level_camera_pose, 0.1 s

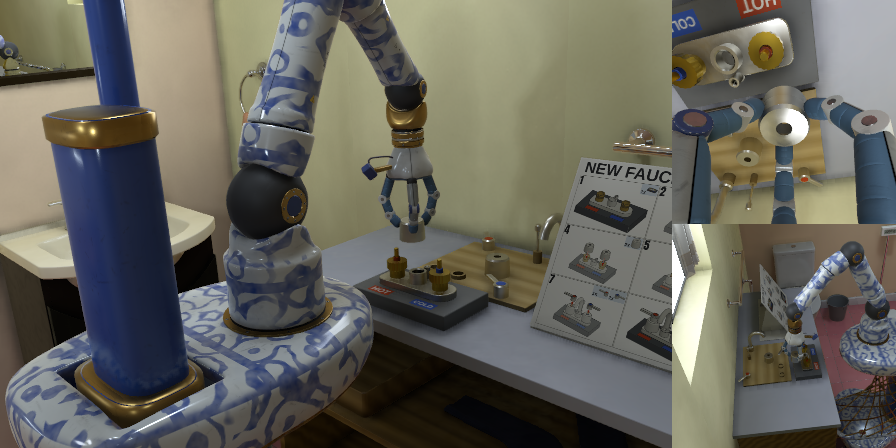R 118 402 1266, 1 100 1, -1 -1 100, 41, tips 0 -28 146, 24 14 146, -25 15 146. Base. Camera 539, -2 30 95, 100 7 0
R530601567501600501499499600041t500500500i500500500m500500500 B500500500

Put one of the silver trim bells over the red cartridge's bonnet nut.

R523598559501600500496500600026t500513495i484491493m516490493
